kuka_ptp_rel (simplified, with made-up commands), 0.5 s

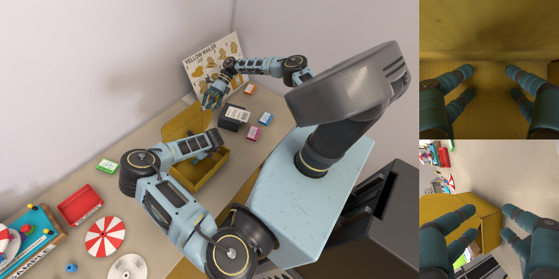R joints 86 49 -111 57 -21 77 -105, 543 -243 902, -7 82 -57, 1 -57 -82, 32, tips 18 -24 131, 19 24 131, -19 24 131, -19 -24 131. L joints 89 5 -116 100 -123 70 17, 438 -41 812, 42 0 -91, 0 -100 0, 38, tips 18 28 131, 19 -27 131, -19 -27 132, -19 38 133. Torso joints 675. Base. Camera 79 299 1595, 38 -46 -80, -75 -67 3

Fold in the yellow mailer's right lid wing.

R: PTP_REL {A1 1.76, A2 3.79, A3 -1.44, A4 13.29, A5 -1.90, A6 -8.99, A7 3.91}
R: GRIP(31.6)
L: PTP_REL {A1 -1.42, A2 2.03, A3 -2.65, A4 4.59, A5 -4.19, A6 0.25, A7 4.25}
L: GRIP(39.0)
L: SET_ring({ring_x 0.0, ring_y -11.1, ring_z -1.8})
